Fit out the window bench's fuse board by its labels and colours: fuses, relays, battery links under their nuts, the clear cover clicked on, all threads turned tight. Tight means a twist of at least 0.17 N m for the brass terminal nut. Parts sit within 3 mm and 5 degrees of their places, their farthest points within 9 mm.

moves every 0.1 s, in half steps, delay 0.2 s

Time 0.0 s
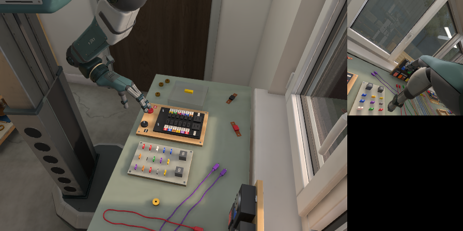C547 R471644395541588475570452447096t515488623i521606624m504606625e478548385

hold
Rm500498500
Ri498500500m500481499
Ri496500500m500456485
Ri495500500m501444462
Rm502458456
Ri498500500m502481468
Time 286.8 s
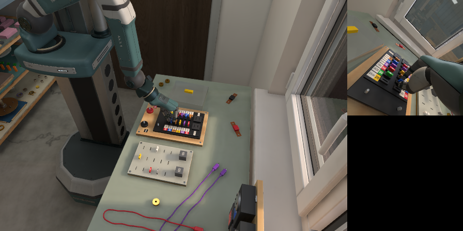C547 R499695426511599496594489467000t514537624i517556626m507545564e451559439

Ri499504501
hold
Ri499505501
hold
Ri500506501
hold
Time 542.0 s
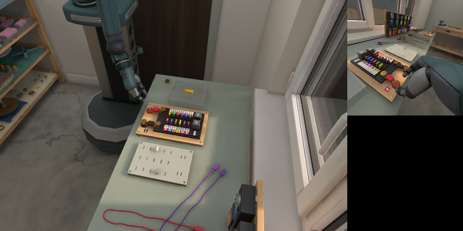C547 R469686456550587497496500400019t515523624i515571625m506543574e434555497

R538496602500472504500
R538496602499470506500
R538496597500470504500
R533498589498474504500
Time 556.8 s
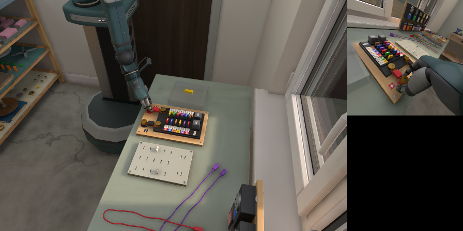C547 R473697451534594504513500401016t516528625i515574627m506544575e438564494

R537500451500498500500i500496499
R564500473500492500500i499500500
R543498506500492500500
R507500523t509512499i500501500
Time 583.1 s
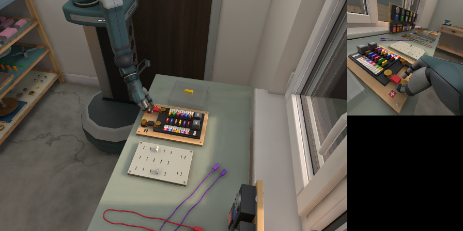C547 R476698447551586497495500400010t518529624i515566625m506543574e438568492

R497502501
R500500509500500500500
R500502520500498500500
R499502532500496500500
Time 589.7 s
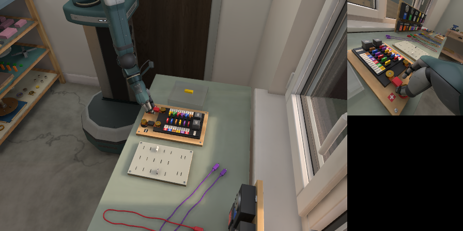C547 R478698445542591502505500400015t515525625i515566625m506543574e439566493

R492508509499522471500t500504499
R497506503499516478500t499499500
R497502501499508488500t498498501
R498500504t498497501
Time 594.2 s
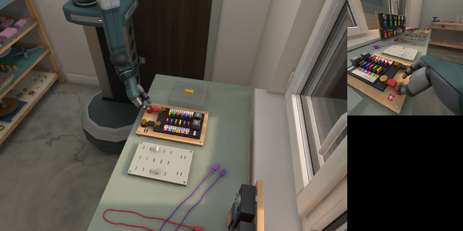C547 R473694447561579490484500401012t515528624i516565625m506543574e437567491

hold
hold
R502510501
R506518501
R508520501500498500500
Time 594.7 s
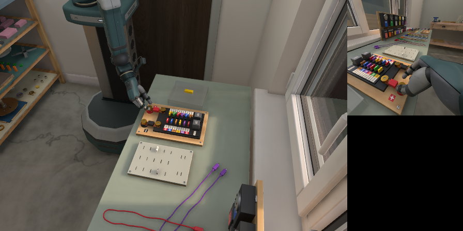C547 R474694447561579490485500401012t515528624i516565625m506543574e437568491

R506516501
R503510503
R502504505
R501500512500498500500
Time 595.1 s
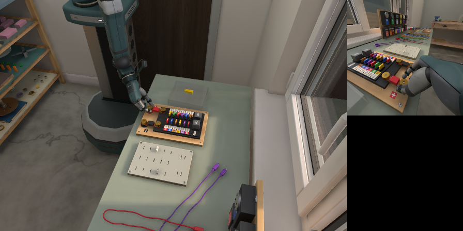C547 R475698447561579491486500401012t515527624i516565625m506543574e439571490

R500500520
R499502532500496500500
R496504544500496500500
R492506553502496501500
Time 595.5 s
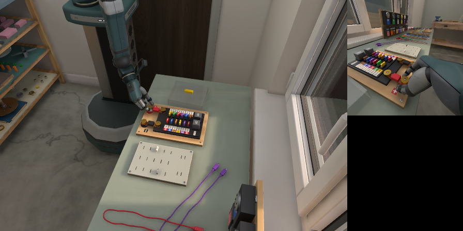C547 R475699450561579492487500401014t515527624i515570626m506543574e439572491

R489510554502496501500i500483498
R485508544i500472498
R484508532i500460497
R483508523i500451495
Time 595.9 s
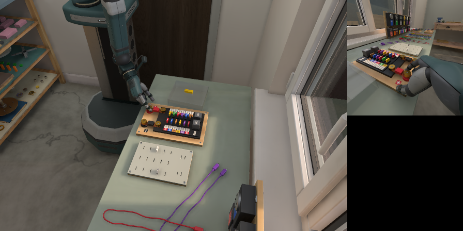C547 R476699457562578493490498400028t515528624i517598625m506543574e442572492

Ri501444493
Ri503439490
Ri505437487
Ri500438486
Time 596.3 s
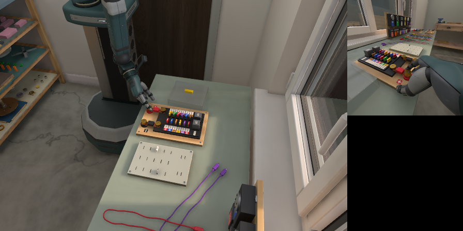C547 R476698458562578492491498400028t515528624i517598625m506543574e442572492

Ri495463487
R496502498i497514507
R490500493502502501500i495526512
R485498494500504500500i496524509
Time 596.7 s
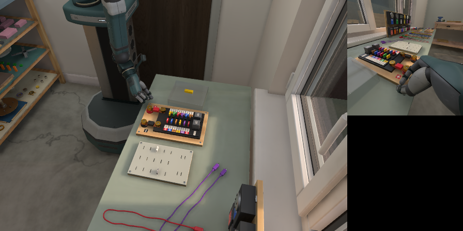C547 R474700461562579494490499400000t515528624i520538614m506543574e442573492

R486498498i496513503
R489500506
R495500507
hold
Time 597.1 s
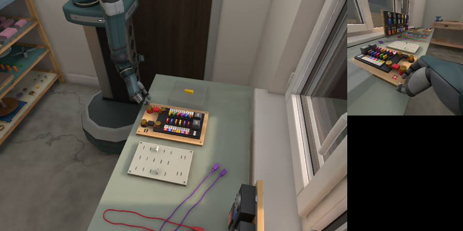C547 R471700460561579492488500401011t515528624i516565625m506543574e441572491

hold
R504484491
R509470480
R504462467500504500500
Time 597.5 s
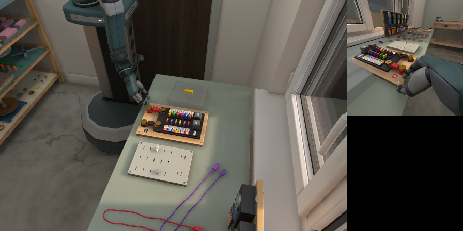C547 R471699460561579492488500401012t515528624i515566625m506543574e440571492

R498466455500506500500
R498484451500506500500
R500502454500506500500
R507510470502502501500
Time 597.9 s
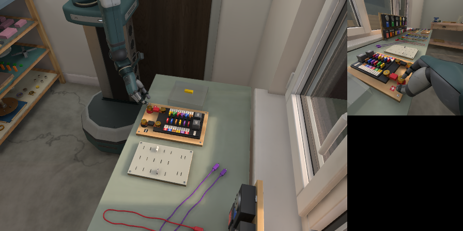C547 R472692453561579491485499401012t515528624i515566625m506543574e438566493

R515510487500498500500
R512506497
R503502497
hold
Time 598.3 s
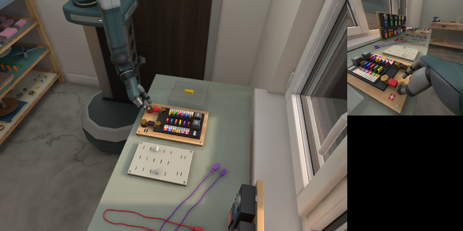C547 R474694448561579490485500401012t515528624i515566625m506543574e437567491

hold
R501504503501488518500
R503510503502474536500
R504510502501464542500
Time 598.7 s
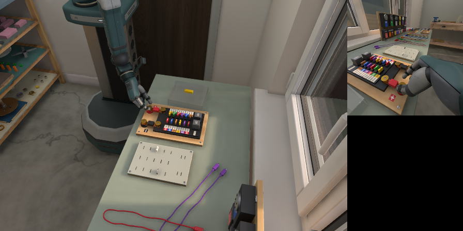C547 R474695447560579491486500401012t515528624i515566625m506543574e437568491

R510510498500464539500
R522506494500474524500
R533502495500486509500
R524500510499492502500
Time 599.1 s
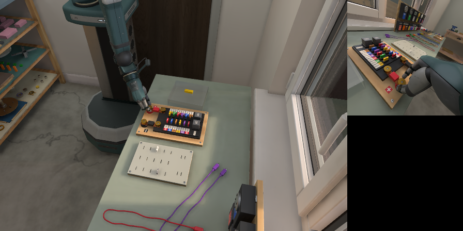C547 R475697448536593503510500401012t515527624i515566625m506543574e437565493

R501500529
R462500531500504500500
R434502521502510501500i501493499
R453500484500512500500i501491499
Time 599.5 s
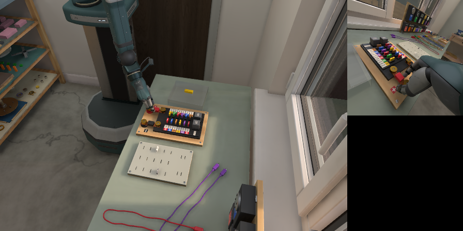C547 R477697450534594504515499401016t515527624i514574626m506543574e439564494

R490500452i501487498
R537500451500500500500i500496499
R563500475500492500500i500501500
R547498516500490500500
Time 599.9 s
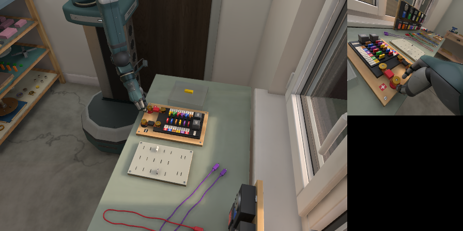C547 R471698445534594503509500400011t515527624i515564625m506543574e435564492

R516502544498494499500t517509501
R463502545500502500500
R431500529501510498500t502502500
R451500487500512500500t499500500i501492499
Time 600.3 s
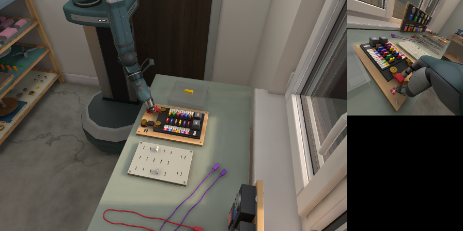C547 R475697450534594505514500401015t517528625i515573626m506543574e439564494

R491502455t498499500i500489498
R539500451500498500500i500496499
R563500471501494498500i499500500
R543498497499504487500
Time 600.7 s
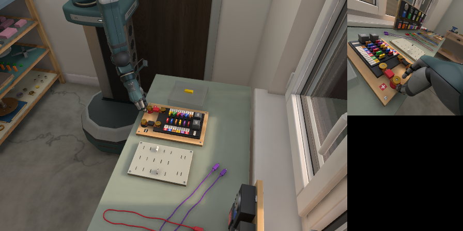C547 R471698446534594503509500400012t515527625i515565625m506543574e436564492

R509502510500520476500t512512499i500501500
R482504521501526472500t507512498
R478504521499526471500t504508499
R485508513498524471500
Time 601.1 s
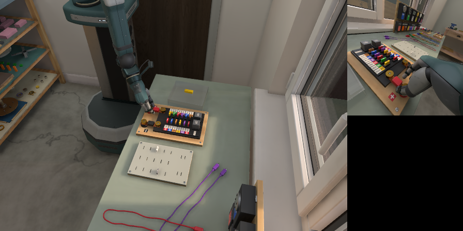C547 R477698446544590501502500400013t516526624i515566625m506543574e439566493

R493508506499520473500
R497504501498512484500t499500500
R497502503t498499500
R499500508t497498500
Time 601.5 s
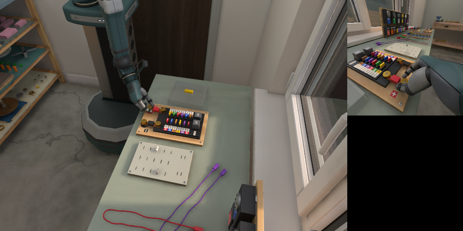C547 R475698448560579492487500401008t518531624i515566625m506543574e439571491

R501500518500498500500t497497500
R499502532500496500500
R496504544500496500500
R494508554502494501500i500492499
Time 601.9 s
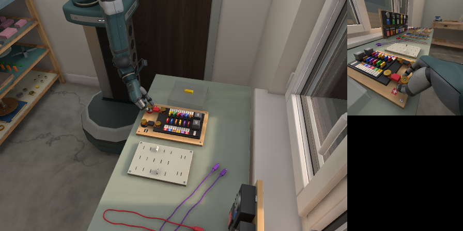C547 R475699450561578492487500401013t516529624i515570626m506543574e439572491

R489510554i500483498
R485508544i500472498
Ri501459497
Ri502449496
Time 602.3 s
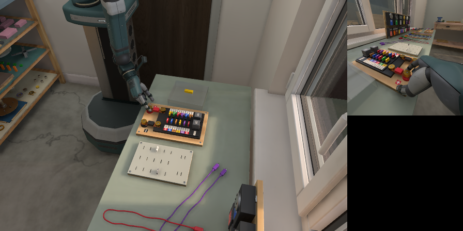C547 R475699457562578493490499401028t515528624i515598625m506543574e442572492

Ri506443493
R496506520i509438490
Ri510436488
hold
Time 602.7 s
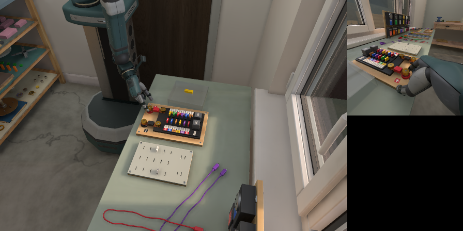C547 R474699458562578493489499401028t515527624i511599624m506543574e441572492

Ri510437487
R495506522
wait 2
R492504527
R486504531
R483504530501500503500
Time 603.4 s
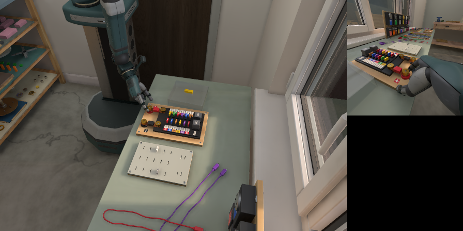C547 R474699458562578492489499401028t515527624i511598624m506543574e441572492

R491502520
Ri501491498
R500502500i496521510
R497500501i495526511
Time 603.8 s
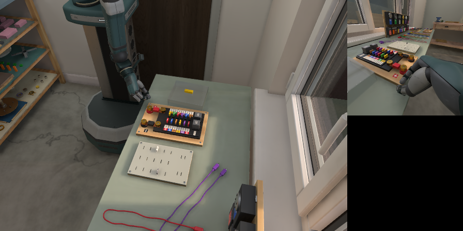C547 R471700462561579493489499401000t515528624i520538613m506543574e441572492

Ri497519506
R498500499
R495500496501502498500
R491502496501504498500
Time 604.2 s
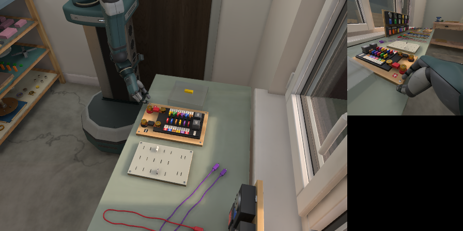C547 R471700462561579493489499401011t515528624i515564625m506543574e441572491

R490502498
R491500500
R492500492500502500500
R491500481500504500500
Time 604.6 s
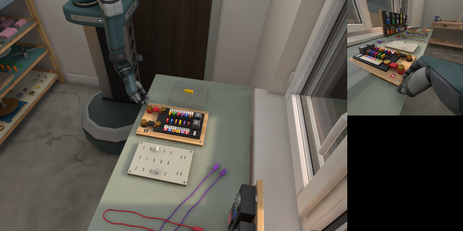C547 R469700461561578492487500401012t515527624i515566625m506543574e440573491

R492498474502504501500
R492492473500504500500
R496476470500504500500
R502464466500504500500
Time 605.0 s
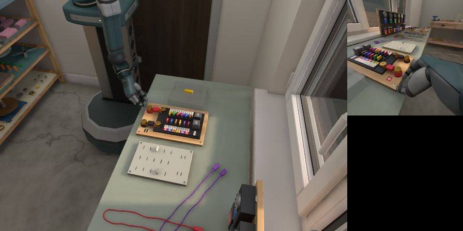C547 R468700457561579490484500401012t515527624i515566625m506543574e438572490

R516468463
R527482464500498500500
R529496473
R523504488500496500500
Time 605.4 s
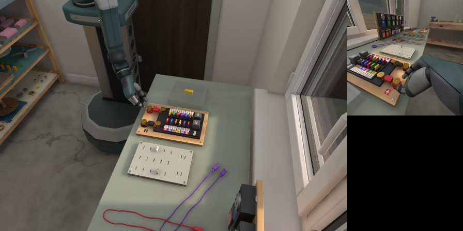C547 R470694450561579489483500402012t515527624i515566625m506543574e436567491

R512506497
hold
R500500500
hold
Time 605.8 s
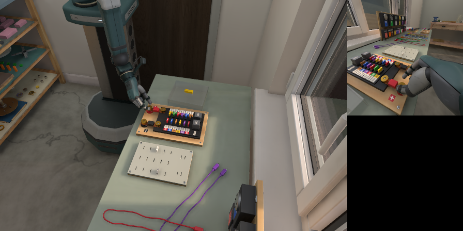C547 R474694447561579490485500401012t515527624i515566625m506543574e437568491

R500502500
R502510501
R506518501
R508518501500498500500
R505516502
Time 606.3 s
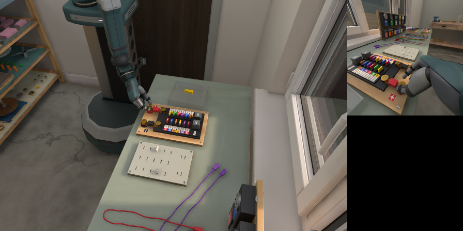C547 R474696447561579491485500401012t515527624i515566625m506543574e438568491

R501510503
R500504504
R501500512500498500500
R502500521
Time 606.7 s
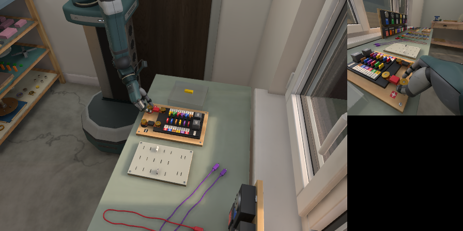C547 R475699448561579491486500401012t515527624i515566625m506543574e439572490

R499502532500496500500
R496504544500496500500
R492508553500494500500i500492499
R489510554i500483498
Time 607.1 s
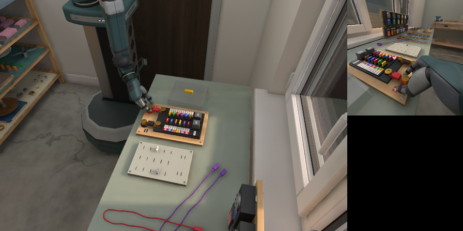C547 R475698452561578492488499401017t515527624i515577626m506543574e440572491

R487508545i501471498
R485506530i502459497
Ri503449496
Ri506442493
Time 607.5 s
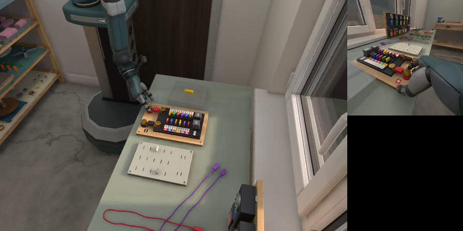C547 R475699458562578493490499401029t515527624i514601624m506543574e442572492

R496506518i508438490
Ri509436487
R497506523
R497506523
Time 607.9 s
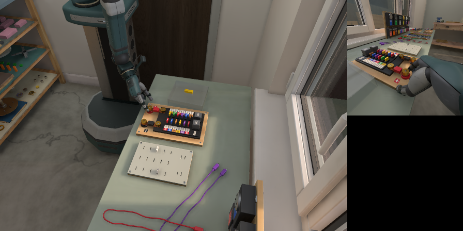C547 R474699458562578492489498401028t515527624i511598624m506543574e441572492

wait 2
R491506526
R487504529
R485504529
R496504520502500501500
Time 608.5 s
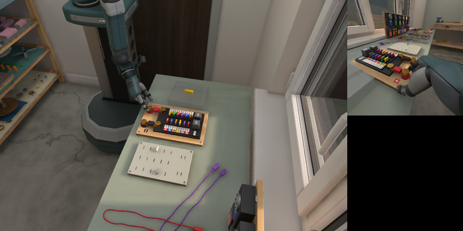C547 R474699458562578492489498401028t515528624i511598624m506543574e441572492

Ri500500501
R497500501i495524511
Ri495526511
R500500500i497516505
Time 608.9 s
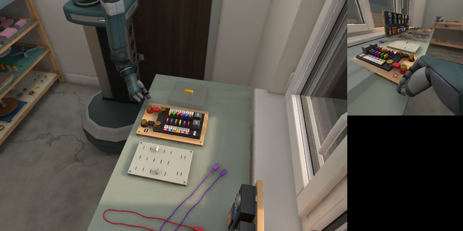C547 R471700462561579493489500401000t515528624i520539614m506543574e441572492

hold
R500500500i500503500
R498500499i500502500
R495502498500502500500
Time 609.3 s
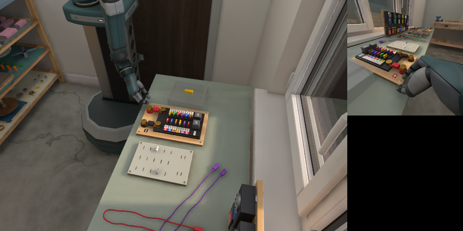C547 R471700461561579493489500401011t515528624i515564625m506543574e441572491

R490502498
R489500500500502500500
R491500496500502500500
R491500485500504500500
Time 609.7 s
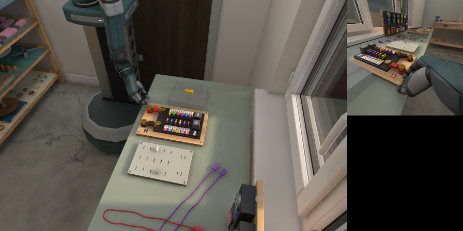C547 R470700461561579492488500401012t515527624i515566625m506543574e440573491

R490498478500504500500
R492496474500504500500
R495486472500504500500
R499468467500504500500
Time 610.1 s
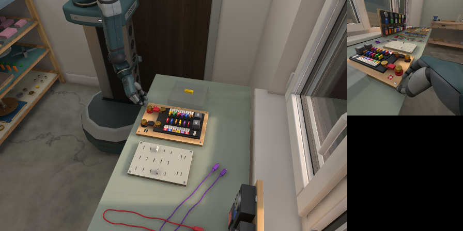C547 R468700458561579491485500401012t515527624i515566625m506543574e439572490

R498454469500504500500
R493452475500504500500
R490460483500504500500
R490472489500504500500
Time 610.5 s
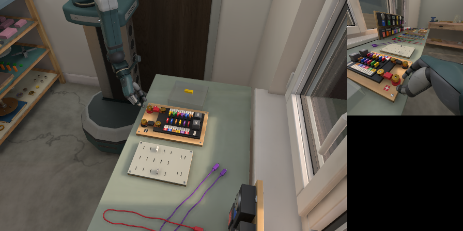C547 R467694452561579489482500402012t515527624i515566625m506543574e435567491

R492484494
R496492498
hold
hold
